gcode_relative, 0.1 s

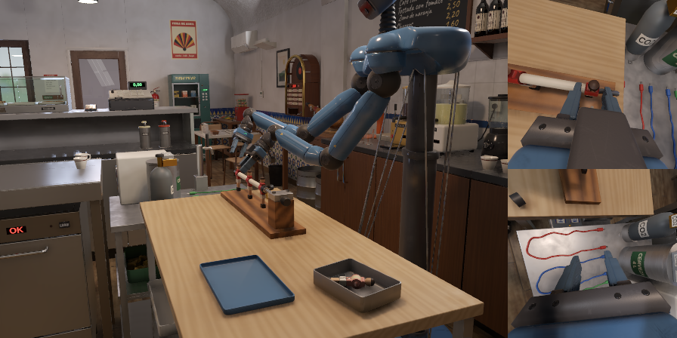R 684 -308 165, 27 50 -82, 79 38 49, 44. L 628 -44 135, 66 33 -68, 44 -90 -1, 40. Base. Camera 389 1727 483, 10 -98 -19, -99 -10 -2

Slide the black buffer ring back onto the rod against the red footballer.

T1 G91 G1 X-7.2 Y3.5 Z-3.3 A0.5 B1.5 C-2.0 S43.8
T2 G91 G1 X-8.6 Y-4.4 Z9.9
